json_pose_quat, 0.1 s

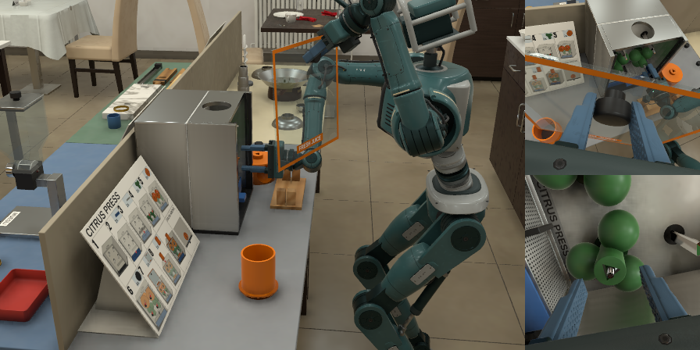R 568 56 912, 100 1 0, 0 0 100, 57. L 343 388 1325, 66 -36 -67, -48 -88 -1, 35. Base. Camera 257 1854 1685, 13 -90 -41, -99 -14 -1
{"right": {"position": [0.568, 0.056, 0.912], "rotation": [0.498, 0.497, 0.504, 0.502], "gripper": 0.057}, "left": {"position": [0.343, 0.388, 1.325], "rotation": [0.099, 0.883, -0.229, 0.397], "gripper": 0.035}, "base": [0.000, 0.000, 0.000]}

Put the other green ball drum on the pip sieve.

{"right": {"position": [0.547, 0.055, 0.912], "rotation": [0.499, 0.497, 0.503, 0.502]}, "left": {"position": [0.342, 0.387, 1.326], "rotation": [0.099, 0.883, -0.229, 0.398], "gripper": 0.000}}
